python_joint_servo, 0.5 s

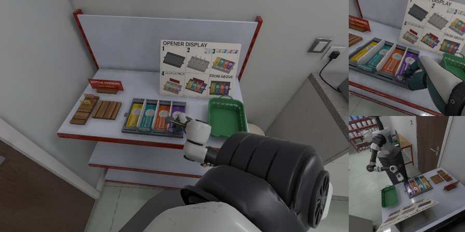R joints -32 34 123 -9 -56 94, 338 -373 914, 37 21 -90, 57 -82 4, 0, tips 15 39 124, 24 51 126, 7 52 125, -11 43 56, -22 42 51. Torso joints 446. Base. Head -46 51. Camera 42 -60 1543, 43 -45 -78, -72 -69 0
arm.servo_j([-0.566, 0.591, 2.148, -0.162, -0.982, 1.634])
arm.gripper.move(0.000)
arm.move_thumb(0.015, 0.039, 0.124)
arm.move_index(0.024, 0.051, 0.126)
arm.move_middle(0.007, 0.052, 0.125)
arm.move_ring(-0.011, 0.043, 0.056)
arm.move_little(-0.022, 0.042, 0.051)
torso.move(0.446)
base.move(0.000, 0.000, 0.000)
head.move(-0.809, 0.891)

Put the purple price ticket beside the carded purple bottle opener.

arm.servo_j([-0.552, 0.567, 2.125, -0.166, -0.967, 1.614])
arm.gripper.move(0.001)
arm.move_thumb(0.017, 0.054, 0.118)
arm.move_index(0.022, 0.044, 0.124)
arm.move_middle(0.006, 0.045, 0.122)
arm.move_little(-0.021, 0.041, 0.052)
